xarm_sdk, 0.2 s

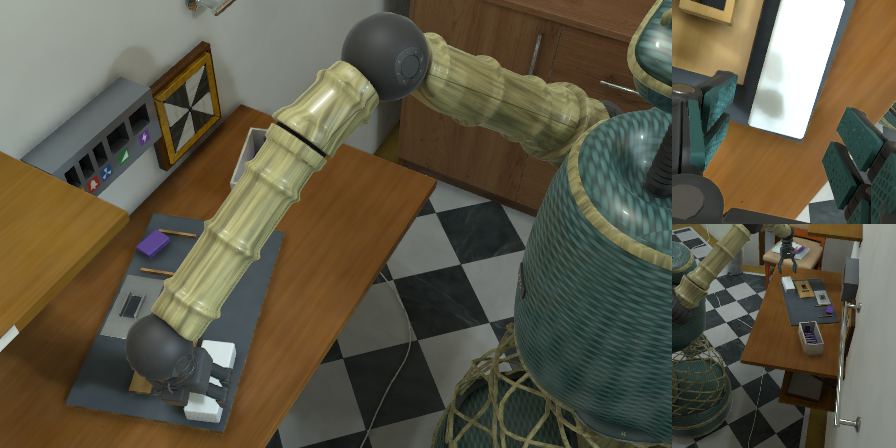R 726 213 98, -2 -26 -96, -100 6 1, 78. Camera 468 755 1142, 4 -65 -76, -100 -6 0
arm.set_servo_cartesian([726.1, 213.5, 98.4, 179.6, -15.3, -93.3])
arm.set_gripper_position(593)

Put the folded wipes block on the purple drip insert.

arm.set_servo_cartesian([725.4, 209.5, 85.5, 179.6, -15.3, -93.6])
arm.set_gripper_position(589)
